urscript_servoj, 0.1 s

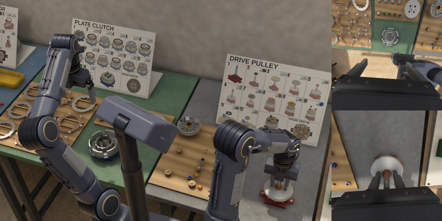R joints -42 27 -70 110 9 52 -29, 389 -328 77, 0 0 -100, -2 -100 0, 37. L joints -15 -5 -21 75 -23 107 -13, 323 391 357, 0 0 -100, 0 -100 0, 110. Torso joints 476. Base. Camera -654 -397 1432, 65 30 -70, 37 -93 -6
servoj([-0.7306, 0.4758, -1.2289, 1.9224, 0.1640, 0.9016, -0.5013]) # right
rq_move(169) # right
servoj([-0.2632, -0.0906, -0.3598, 1.3037, -0.3984, 1.8651, -0.2237]) # left
rq_move(0) # left
set_torso([0.476])
set_base([0.000, 0.000, 0.0000])

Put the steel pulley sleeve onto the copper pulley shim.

servoj([-0.7687, 0.4680, -1.2636, 1.9123, 0.1585, 0.9296, -0.4956]) # right
servoj([-0.2635, -0.0914, -0.3593, 1.3022, -0.3989, 1.8671, -0.2239]) # left
set_base([0.000, 0.000, -0.0001])
